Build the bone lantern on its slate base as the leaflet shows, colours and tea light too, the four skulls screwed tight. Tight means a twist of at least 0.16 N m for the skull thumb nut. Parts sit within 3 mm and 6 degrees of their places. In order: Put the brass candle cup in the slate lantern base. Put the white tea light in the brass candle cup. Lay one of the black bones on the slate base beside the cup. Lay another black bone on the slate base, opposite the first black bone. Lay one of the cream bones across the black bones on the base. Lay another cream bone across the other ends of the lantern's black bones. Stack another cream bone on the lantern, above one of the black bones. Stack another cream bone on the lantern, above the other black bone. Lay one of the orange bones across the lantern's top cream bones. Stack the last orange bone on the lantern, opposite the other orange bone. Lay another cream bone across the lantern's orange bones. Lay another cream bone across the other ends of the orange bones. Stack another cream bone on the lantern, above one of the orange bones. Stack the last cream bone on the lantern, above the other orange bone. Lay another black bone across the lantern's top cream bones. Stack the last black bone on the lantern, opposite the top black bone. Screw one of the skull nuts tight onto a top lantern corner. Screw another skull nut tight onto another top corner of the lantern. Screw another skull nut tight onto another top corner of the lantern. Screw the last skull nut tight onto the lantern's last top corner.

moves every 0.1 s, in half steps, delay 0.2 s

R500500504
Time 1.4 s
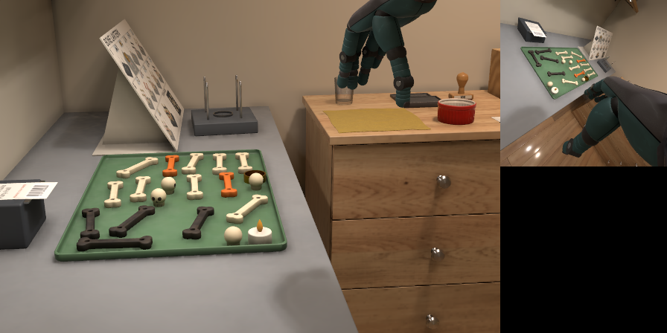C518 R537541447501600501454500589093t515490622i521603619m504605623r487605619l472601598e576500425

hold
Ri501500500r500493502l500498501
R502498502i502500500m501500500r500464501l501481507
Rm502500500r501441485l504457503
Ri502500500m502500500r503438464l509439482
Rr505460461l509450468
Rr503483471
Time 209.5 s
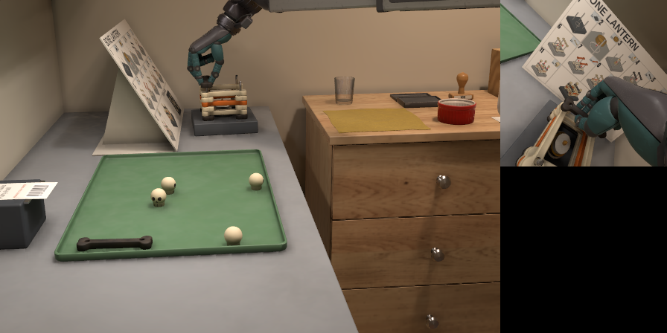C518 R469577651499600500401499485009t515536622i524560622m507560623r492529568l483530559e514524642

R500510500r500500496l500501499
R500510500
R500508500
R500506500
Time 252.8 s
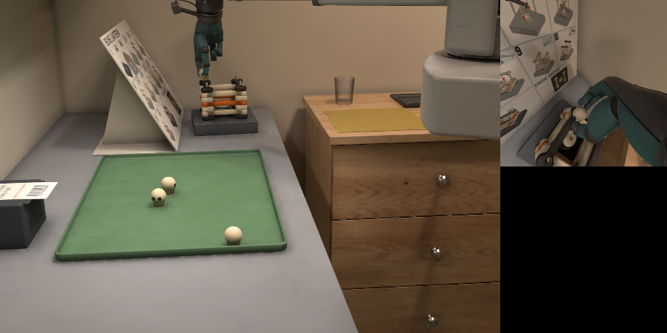C518 R467573666510597479460523589033t514524622i524571623m507572623r492530575l482531565e493516636

R496500498500384502500
R498498498500384502500
R498498498500382502500
R498498496500382502500
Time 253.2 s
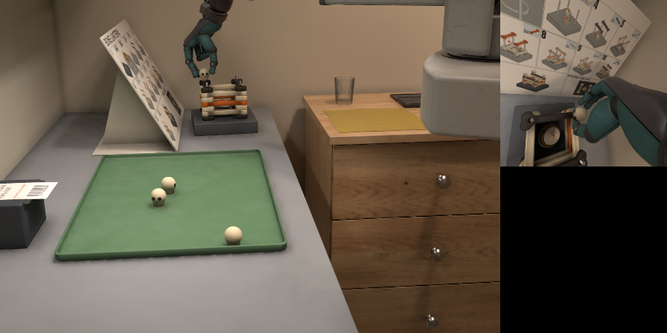C518 R467573666523597494407523530033t514524622i524571623m507572623r492532579l482532570e498516645

R500500496498384500500
R500500498498384500500
R500500498498392500500t501502500i500499500m500497500
R500498498498432500500t501505500i500495500m500494500
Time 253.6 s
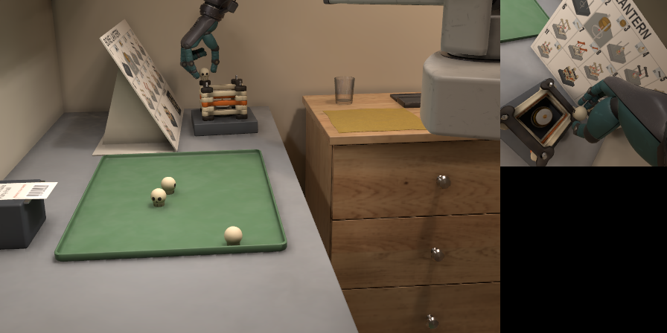C518 R466573666518597515422523441033t514524622i524571623m507572623r492532579l482532570e494516657

R498498498498474500500
R498500500t500504500i500495500m500494500
Rt500504500i500495500m500494500
Rt500499500i500498500m500496500
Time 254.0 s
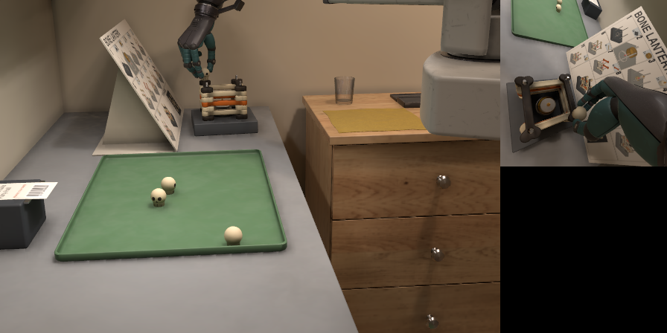C518 R466573666514597517436522426023t515528622i524567623m507566623r492532579l482532570e490516661

Rt500505498i499497499m499497498r500499498l500500499
R500500500500502498500t501511497i499495499m499495497r500499496l501499497
Rt501516495i499493498m499493496l501499496
Rm500492497r500499496l502499496
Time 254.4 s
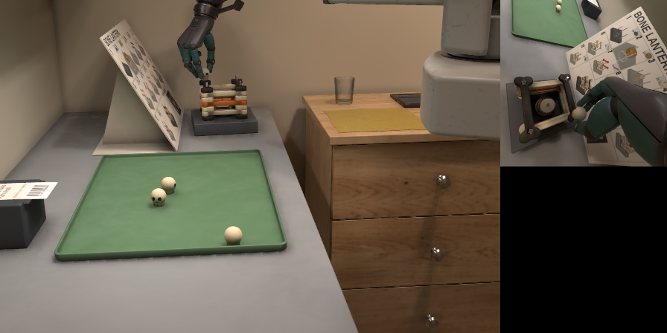C518 R466573666515597517436523427021t515529622i524566623m506565623r492531577l482532568e490516661

R500500502500508500500i499492498m500491497r500499496l502499496
R498500502500546500500r500499496l501499496
R498500504500588500500r500499496l501499496
R498500504500610500500r500499496l501499496
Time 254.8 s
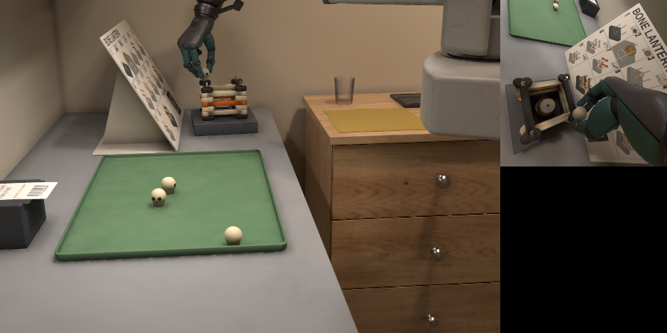C518 R466573666519597513421523443020t515530622i524565623m506564623r492530573l484530563e491516660

R500500504500614502500r500499496
R500500504500618502500r500499496l500500498
R502500504500618500500
R502500504500616500500t502514495r500499496l500501499
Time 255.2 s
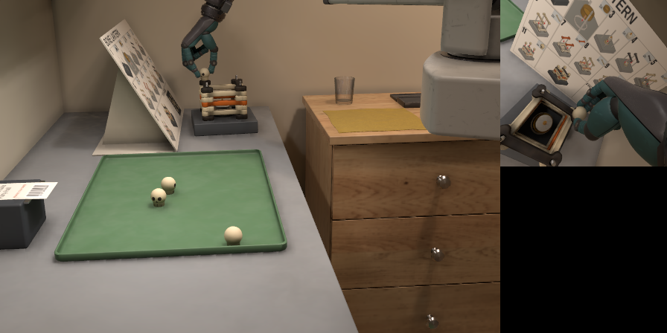C518 R466573666522597495405523521020t515530622i524565623m506564623r492528569l484529559e498516649

R502500504502616500500
R504500502502616500500
R504500502500618500500r500500497l500501499
R504502500500618498500
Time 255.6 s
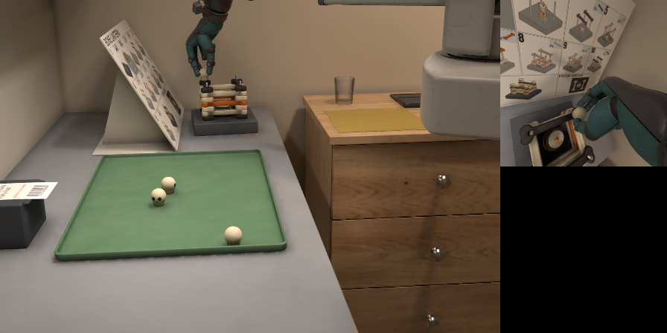C518 R467573666510597480453523585019t515530621i524565623m506564623r492528567l484530558e496516638

R504502500500616498500
R504500498500616498500
R502500498498616498500
R502502498498618498500m500492497r500501498
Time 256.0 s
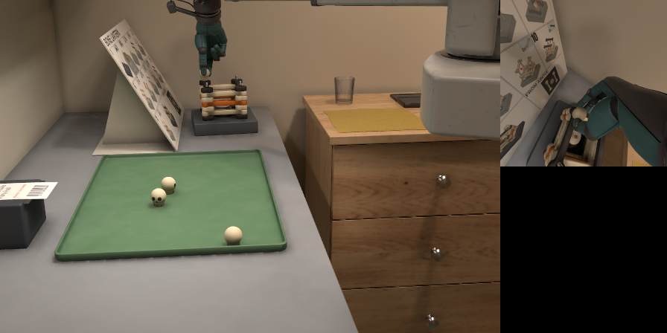C518 R467573666491597479534523591020t515530621i524565623m506564623r492528565l483531557e486516633

R502502496498616498500
R500500496498616498500
R500500496498610498500
R500500498498568498500
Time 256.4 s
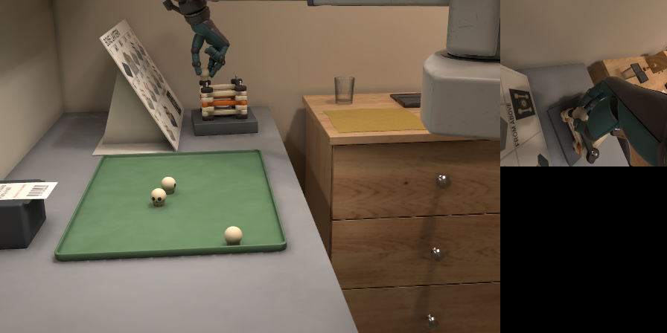C518 R467573666479597491587523544020t515529621i524565623m507564623r492529564l483531556e474516639

R498500500498526498500
hold
hold
Rt503511497i499495499m499494498
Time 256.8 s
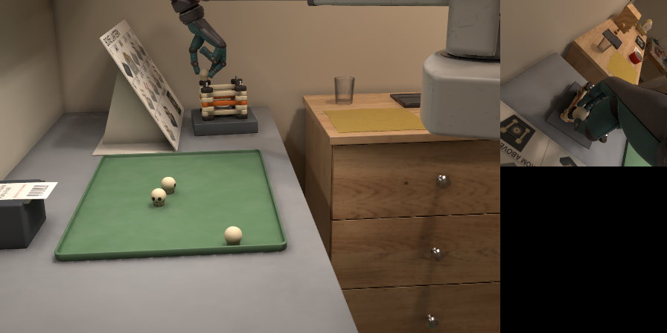C518 R467573666477597497596523516020t514529621i524565623m507564623r493529564l483531556e471516643

R498500500498498500500t501504499i500498499m500498499
Rt500499500i500501500m500501500r500499500
R500500502500490500500r500499500
R498500502500452500500t500499500i500501500m500501500r500500499
R498502504500412500500t500499500m500501500r500501500
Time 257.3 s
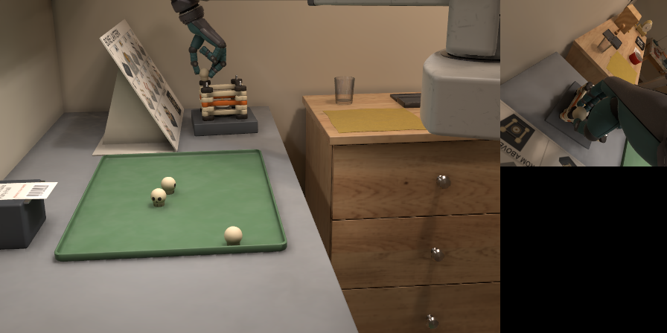C518 R467573666478597496596523517022t515528622i524566623m506565623r493528564l483531556e471516643

R498500504502392500500t500497500i500503500m500503500
R498500504502386500500t500496500i500504500m500504500
R496500502502384500500i500502500m500503500
R496500502502382502500i500502500m500503500r499500504l500500506
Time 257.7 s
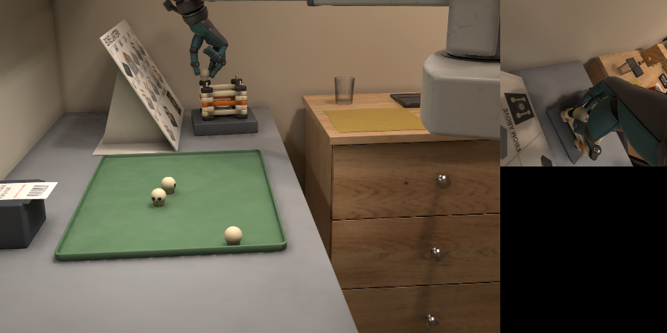C518 R467573666487597481560523577028t514525622i524569623m506568623r493529565l483531557e479516635

R496498500502384502500r499499506l499500505
R496498500502384502500r499501509l499501509
R496500500502384502500i500501500l500500505
R496500500502386502500r500502505l500500503
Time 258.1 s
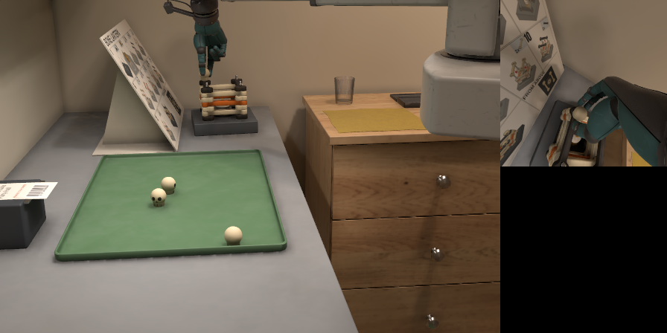C518 R467573666506597478480523595032t514524622i524571623m506571623r492528571l482531562e491516634

R496500498500384502500r500502504l500501502
R498500498500384502500l500501505
R498498498500384502500l500501505
R498498498498384502500
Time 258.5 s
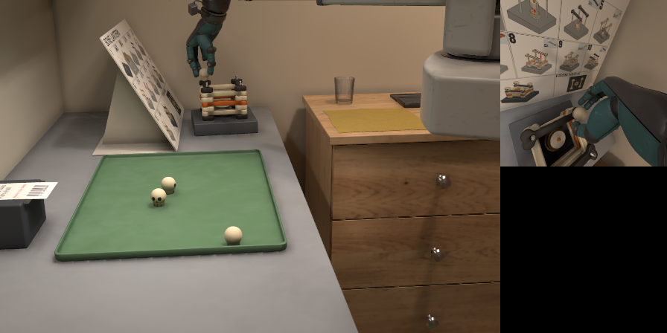C518 R466574666520597488421523557032t514524622i524571623m506571623r492531576l482532566e498516642

R498500496498384500500
R500500496498384500500
R500500496498384500500
R500500498498392500500t501501500m500497499
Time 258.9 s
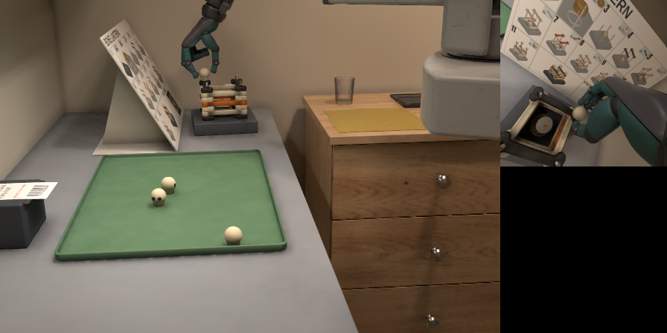C518 R466574666522597509408523468032t514524622i524571623m506571623r492531578l482532570e496516654

R500500498498430500500t501504500i500497500m500494499
Rm500495500
Rt500504500m500496500
Rt500503500i500497500m500499500
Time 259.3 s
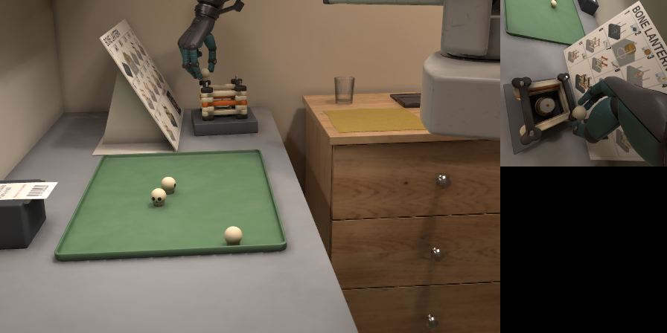C518 R466574666514597518436523426026t515526622i524569623m506567622r492531578l482532570e490516660

Rt500503500i500497500m500501500
Rt500503500
Rt500499500i500497500
R498500500500502500500t500503499i499499500m500497499
Rt501508498i499497500m500495499r500499496l501500498
R500500500500508500500t500506498i499498499m500496499l501499496
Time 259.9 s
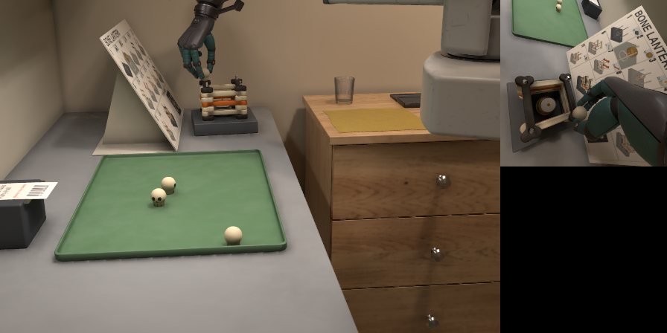C518 R466574666514597517436523427023t515528622i524567623m506568623r492531578l482532570e490516661

R498500502500546500500t500506498r500499496
R498500504500588500500t501507498i499497499m500496499r500499496l501499496
R498500504498610500500t501509497i499496499r500499496l501500496
R498500504498614500500t501510497i499495499m499495498r500499496
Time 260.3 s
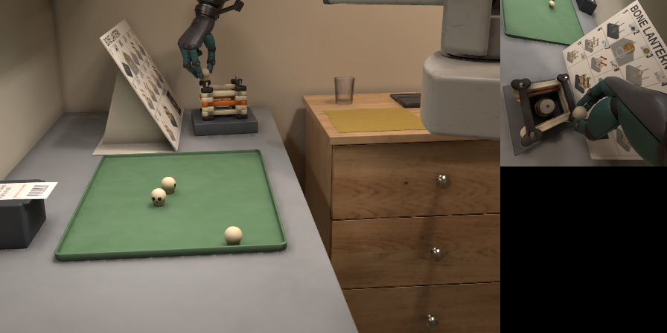C518 R466574666518597514421523444021t515530621i524567623m507566623r492530575l483531566e494516657

R500500504500618500500t501511497i499494499m499494498r500499496l501500496
R500500504502616500500t502513496i499493499m499493497r500499496l501500496
R500500504502616502500r500499496
R502500504502616500500r500499496l500500497
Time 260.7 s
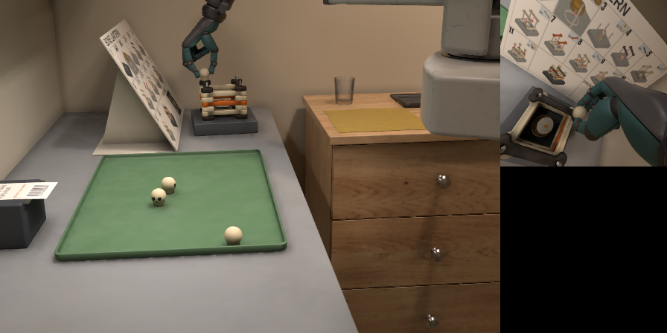C518 R467574666522597492408524531020t515531621i523566623m506565622r492529570l483531560e498516646

R502500502500616500500r500500496
R502500502500616500500
R502500502500616498500
R502500500500616498500r500500497
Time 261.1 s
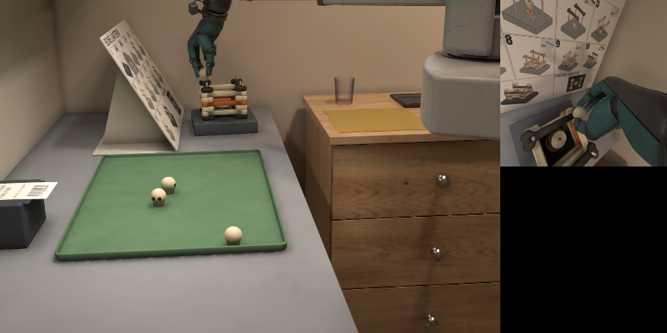C518 R467574666508597478463523590020t515530621i523566623m505565622r492529566l483531557e494516636

R504500500500616498500
R504500500500616498500
R502500498498616498500
R502500498498616496500
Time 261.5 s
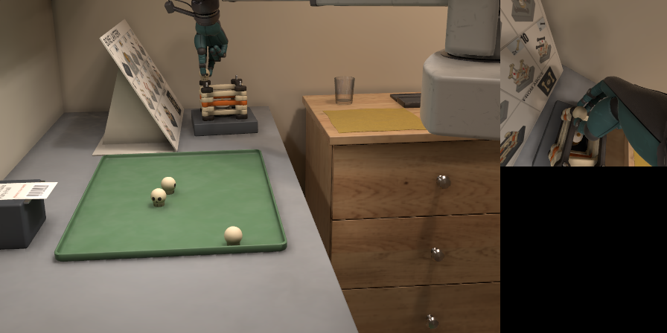C518 R467574666491597478533523591020t515530621i523566623m505564622r492528564l483531557e483516633

R502500498498616496500
R500500498498608498500
R500500498498568498500
R500500500498526498500
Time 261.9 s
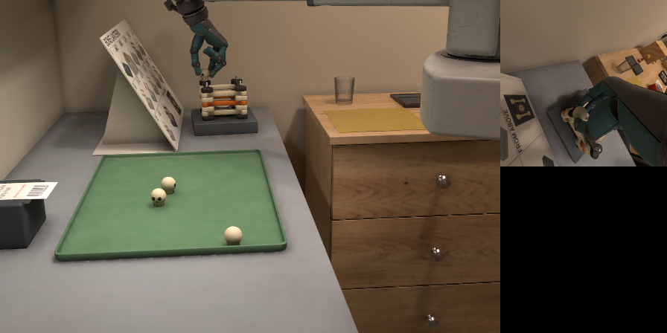C518 R467574666478597493591523535019t514530621i523566623m505564622r492528564l483531557e472516641

hold
hold
Rt502510497i499495499m501496499
Rt501503499i500498500m500499500r500500499
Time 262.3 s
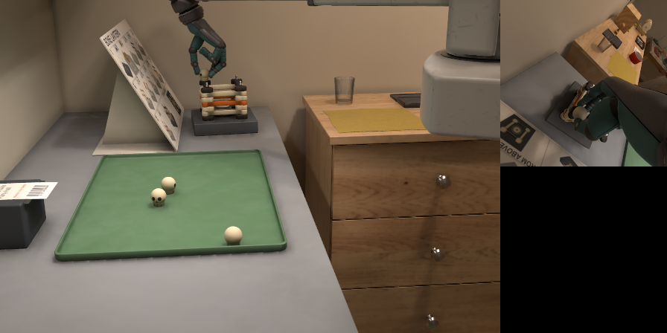C518 R467574666478597497596523516020t514530621i523566623m505564622r492528564l483531557e471516643

R500500500500498500500t500499500i500501500m500501500r500500499
R500500502500490500500r499500500
R500500504500452500500i500501500m500501500r499500500
R498500504500412500500t500499500i500501500m500501500r500500499
R498500502500390500500t500498500i500503500m500503500r500500499
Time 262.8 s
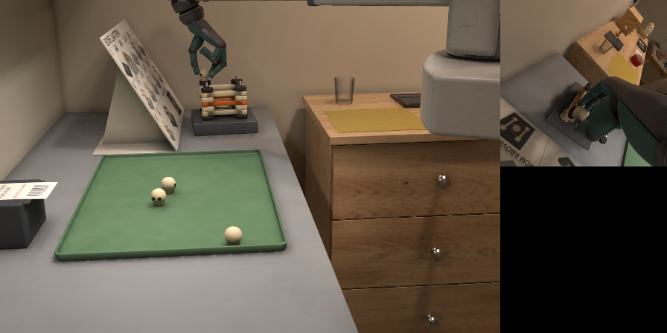C518 R467574666479597491590523538023t515528622i524567623m505566622r492528565l483531557e472516641

R498500502502384500500t499497500i500503500m500504500
R496500502502384500500t500497500i500503500r500500501l500500502
R496500502502384502500r500500505l500500506
R496500502502384502500t501498500m501501500r499502509l500500505
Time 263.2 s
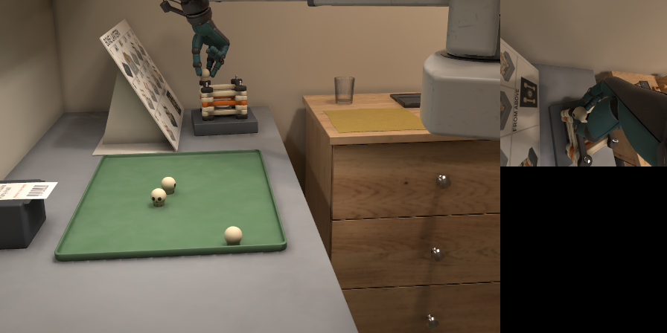C518 R467574666493597478532523592030t514525622i524570623m505570622r492528565l483531558e482517634

R496498500502384502500i500501500l500501509
R494498500502382502500m501501500r499501504l500501505
R496498500502382502500r500501503l500501507
R496500498502384502500r500501503l500501505
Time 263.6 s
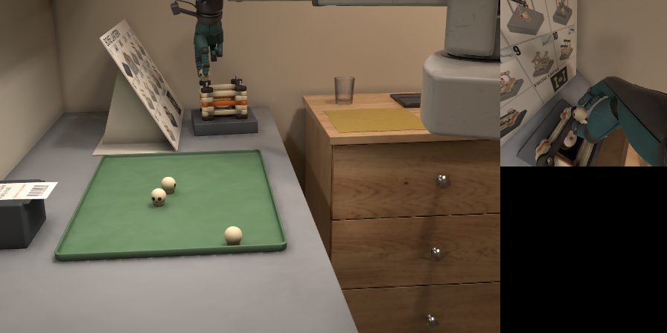C518 R467574666510597479461523589032t515524622i524571623m506571622r491530574l482531565e493516636

R496500498500386502500r500501503
R496498498500386502500
R498498498500384502500l500501502
R498500496498382502500
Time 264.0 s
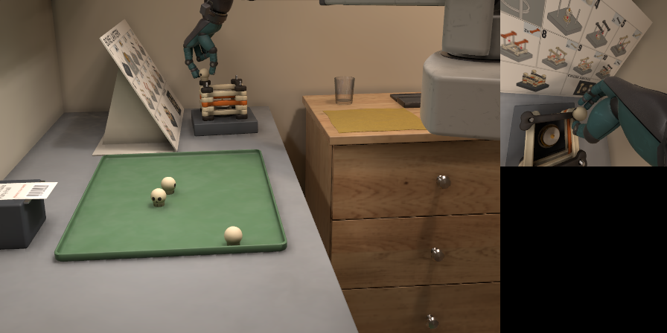C518 R466574666523597497405523520032t515524622i524571623m507571622r491531578l482532569e498516645

R500500496498384500500
R500498496498382500500
R500498496500390500500t500501500i500498500
R500500498498430500500t500504500i500495500m500496500
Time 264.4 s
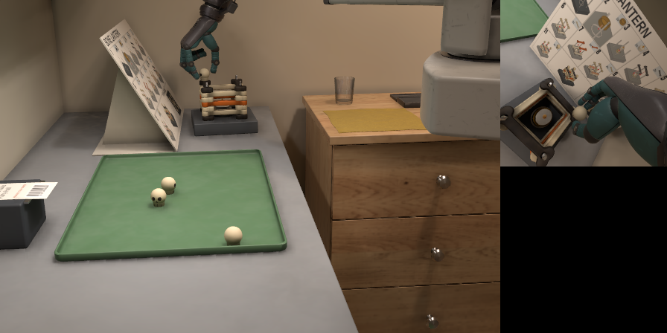C518 R466574666519597513417523450032t515524622i524571623m507571622r491531578l482532570e494516657

Ri500495500
Rt500504500i500495500
Rt500504501i500495500m500496501
Ri500499500
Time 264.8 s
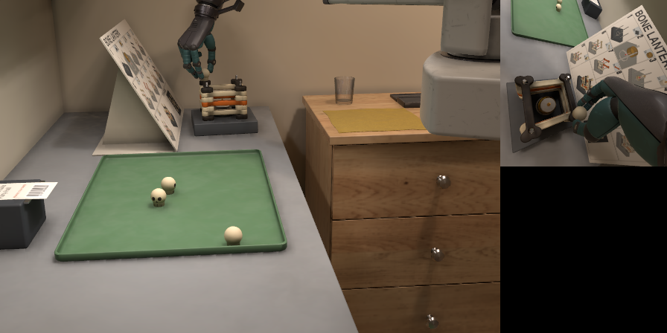C518 R466574666515597517436523427024t515528622i524567623m507567622r491531578l482532570e490517661

Rt500501500m500496500
Rt500504498i499496499m500499499
Rt501509497i499492499m499496498r500499497l501499498
Rt501511497i499491499m499495498r500499496l501499496
R500500502500508500500l502499496
R498500502500546500500t501511497m500495498r500499496l502499496
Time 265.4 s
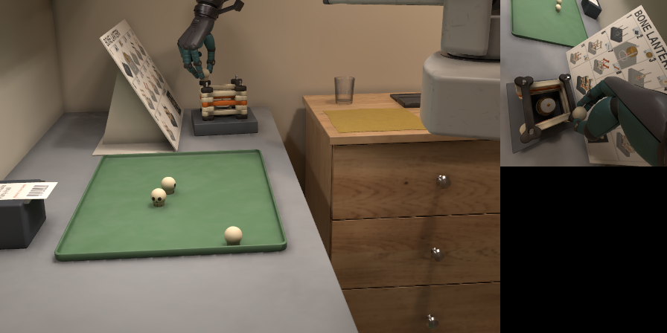C518 R466574666515597517436522427021t515529622i524566623m506566623r491531577l482532569e490517661

R498500504500588500500t501512496i499492498m500495498r500499496l502500496
R498500504500610500500t501513496i498491498m500494498r500499496l501499496
R498500506500616500500t502515495i498490498r500499496l501499496
R500500506500616502500m500493498r500499496l500499496
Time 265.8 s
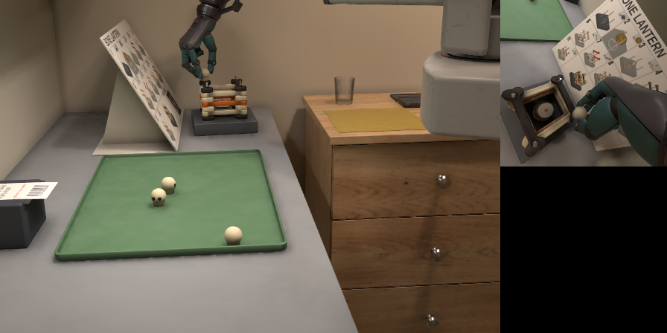C518 R466574666521597509411523460020t515530622i524565623m506565622r492530573l484531564e496517655

R500500506500618502500r500499496
R502500504500616500500r500499496
R502500504500614500500r500499496l500501499
R504500502500614500500
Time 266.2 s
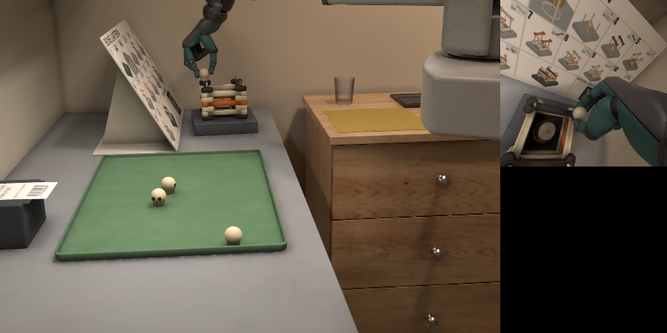C518 R466574666519597488417523550019t515530622i524565623m506565623r492528568l484530559e498517643

R504500502500616498500
R504500500500616498500r500500497l500501499
R504500500500618498500
R504502498500616498500
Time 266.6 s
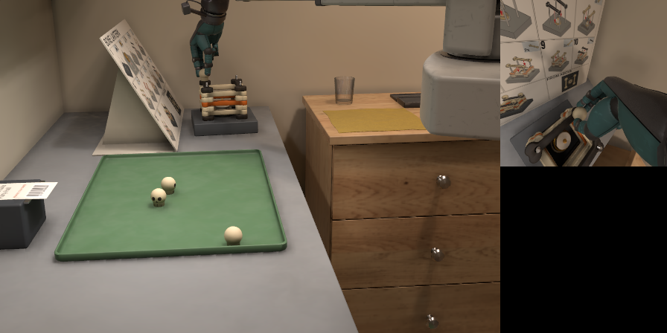C518 R467574666506597478473523593019t514530622i524564623m506564623r492528566l483531558e491516634

R504502498498616498500
R504500498498616498500
R502500496498616498500
R502502496498616498500
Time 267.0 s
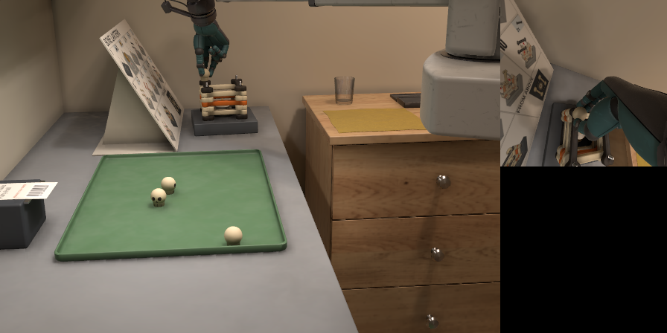C518 R467574666487597481552523582019t514529622i524564623m506564623r492528565l483531556e479516635

R500500496498608500500
R500500496498568500500
R498500498498526500500t504516495r500501498
hold
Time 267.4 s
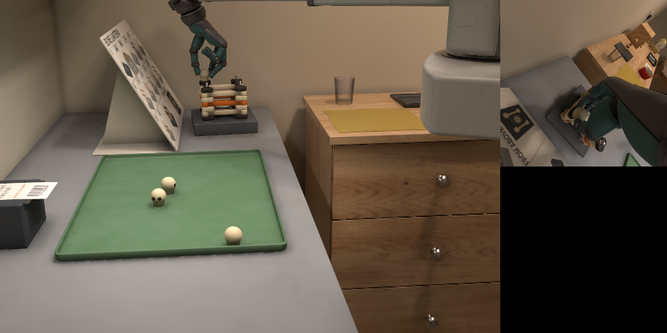C518 R467574666477597496595523520019t514529622i524564623m506564623r492528565l483531556e471517642

hold
Rt503512496i499493498m500496498
R498500500500498500500t501504499i500498500m500499500r499500500
Rt500499500i499500500m500501500r500500501
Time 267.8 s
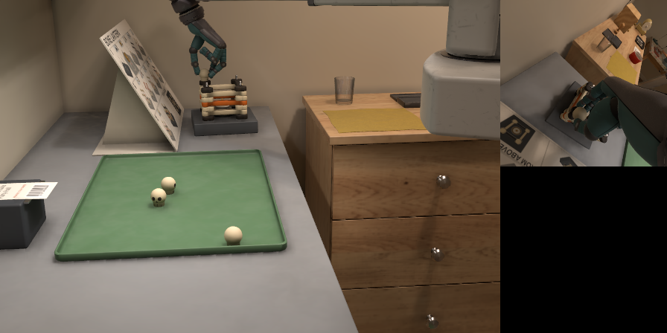C518 R467574666477597497596523515019t514529622i524564623m506564623r492529564l483531556e471517643

R500500500500490500500i499500500
R498502502500452500500t500499500i499500500
R498502504500412500500t500499500m500501500
R498500504500390500500t499497500i500504500m500503500r500500499
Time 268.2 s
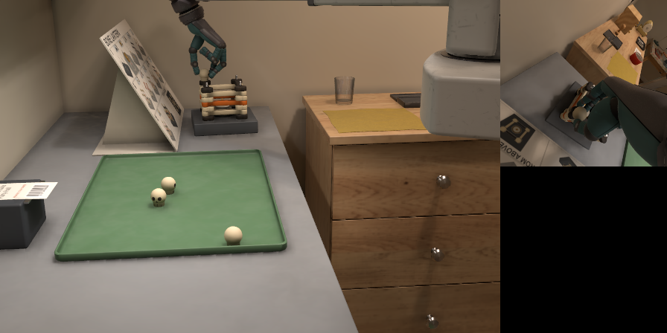C518 R467574666478597495595523523023t514528622i524566623m506566623r492528565l483531557e472517641

R496498502502384500500t500494500i500507500m500507500r500500503l500499504
R496498502502384500500t500496500i500507499m500505500r500499505l500500504
R496500502502384502500t501498500i500503499r499502509l499500507
R496500502502384502500r499502507l500500507
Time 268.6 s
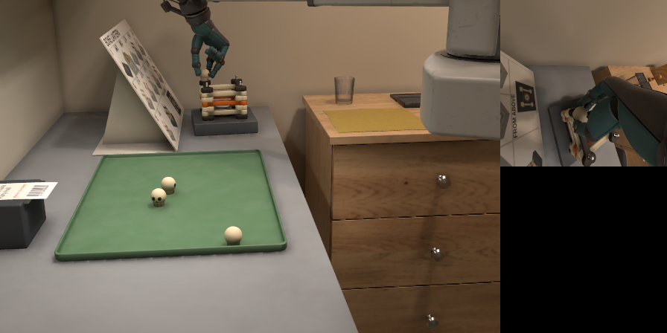C518 R467574666491597479542523588033t514523622i524572624m506571623r492528568l483531559e481516634

R496500502502384502500i500499500r499503507l500501509
R496500500502384502500r500502505
R498498500502384502500r500501503l500501505
R498498500502384502500
